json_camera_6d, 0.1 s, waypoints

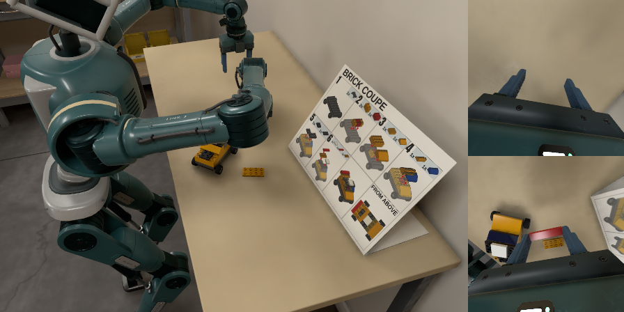R 51 -70 1108, 1 72 69, 100 0 -2, 63. L 10 -319 1343, 1 72 69, 95 -22 21, 78. Base. Camera 1661, -1 -73 -69
{"right": {"position": [0.051, -0.070, 1.108], "rotation": [0.011, -0.691, 0.722, 1.000, -0.001, -0.016], "gripper": 0.063}, "left": {"position": [0.010, -0.319, 1.343], "rotation": [-0.303, -0.658, 0.689, 0.953, -0.219, 0.209], "gripper": 0.078}, "base": [0.000, 0.000, 0.000]}

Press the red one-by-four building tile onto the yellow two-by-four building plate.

{"right": {"position": [0.056, 0.018, 1.081], "rotation": [0.042, -0.690, 0.723, 0.999, 0.019, -0.040], "gripper": 0.054}, "left": {"position": [0.010, -0.320, 1.343], "rotation": [-0.298, -0.657, 0.693, 0.954, -0.212, 0.210], "gripper": 0.078}, "base": [0.000, 0.000, 0.000]}
